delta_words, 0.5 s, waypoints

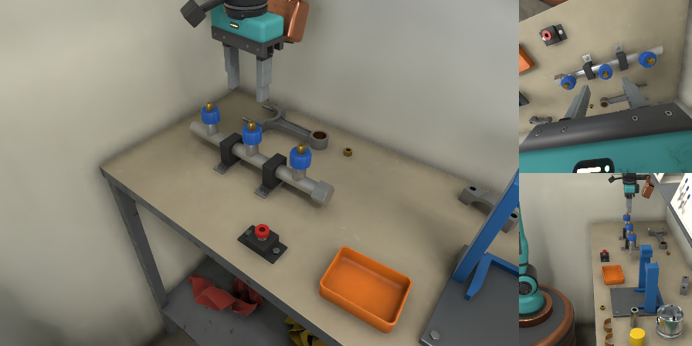R -21 284 541, 0 100 0, -73 0 69, 58. Camera 478, 0 66 75, 100 1 0

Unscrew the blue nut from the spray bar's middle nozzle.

R right 5 down 65 away 3 cw 20
